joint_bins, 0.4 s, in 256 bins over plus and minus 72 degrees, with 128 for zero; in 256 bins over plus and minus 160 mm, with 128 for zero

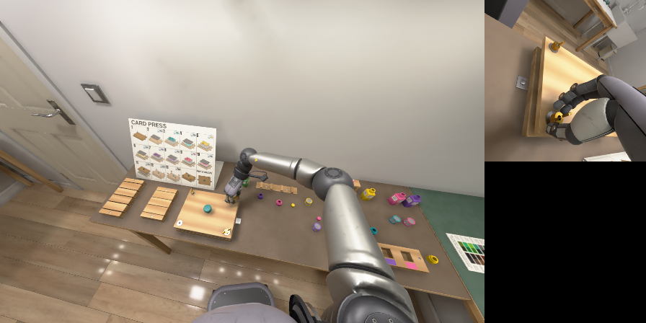R joints 81 25 76 71 126 71 84, 466 -6 871, 0 -1 -100, -65 76 -1, 19, tips 11 22 105, 20 52 105, 6 55 105, -9 36 47. Torso joints 823. Base. Head -5 49. Camera 129 -9 1493, 66 -6 -75, -9 -100 0

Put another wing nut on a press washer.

130 134 125 137 125 114 145 54 128 128 128 128 128 128 127 127 128 128 128 128 128 128 128 128 128 128
